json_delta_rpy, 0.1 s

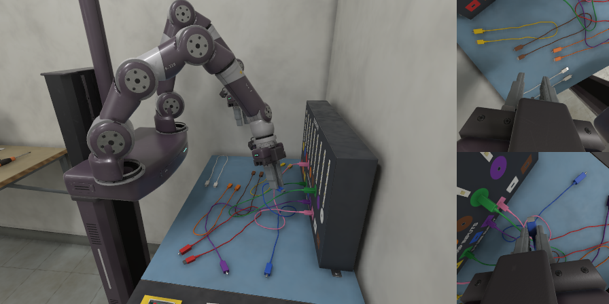R 484 -36 155, 28 -25 -93, -67 -74 0, 15. L 340 290 256, 18 -16 -97, -68 -74 -1, 30. Base. Camera 464 -731 562, -17 90 -40, 98 17 -3

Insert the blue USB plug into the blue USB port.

{"right": {"position": {"x": 3.1, "y": 18.7, "z": -2.6}, "rotation": {"roll": 0.1, "pitch": -0.1, "yaw": 4.1}, "grip": 0.00}}
